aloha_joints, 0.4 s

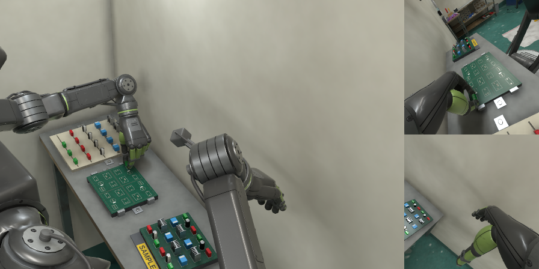R joints 65 67 -38 131 -111 98 -127, 411 -269 309, 0 0 -100, 100 0 0, 96, tips 15 -12 123, 21 106 124, 4 106 125, -13 107 122, -28 104 102. L joints 55 27 -38 42 82 -98 -93, 521 260 34, -14 2 -99, 15 99 0, 3, tips 16 -34 125, 17 -59 125, 6 -45 62, -10 -43 56, -22 -42 51. Torso joints 450. Base. Camera -88 -646 940, 57 57 -59, 73 -68 6
[0.961, 0.472, -0.666, 0.732, 1.428, -1.712, -1.616, 0.03, 0.016, -0.034, 0.125, 0.017, -0.059, 0.125, 0.006, -0.045, 0.062, -0.010, -0.043, 0.056, -0.022, -0.042, 0.051, 1.136, 1.162, -0.667, 2.294, -1.932, 1.704, -2.216, 1.00, 0.015, -0.012, 0.123, 0.021, 0.106, 0.124, 0.004, 0.106, 0.125, -0.013, 0.107, 0.122, -0.028, 0.104, 0.102, 0.450, 0.000, 0.000, 0.000]

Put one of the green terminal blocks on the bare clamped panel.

[0.969, 0.468, -0.667, 0.711, 1.426, -1.712, -1.629, 0.00, 0.018, -0.050, 0.120, 0.019, -0.041, 0.119, 0.006, -0.045, 0.062, -0.010, -0.043, 0.056, -0.022, -0.042, 0.051, 1.135, 1.162, -0.667, 2.294, -1.932, 1.704, -2.216, 1.00, 0.015, -0.012, 0.123, 0.021, 0.106, 0.124, 0.004, 0.106, 0.125, -0.013, 0.107, 0.122, -0.028, 0.104, 0.102, 0.450, 0.000, 0.000, 0.000]
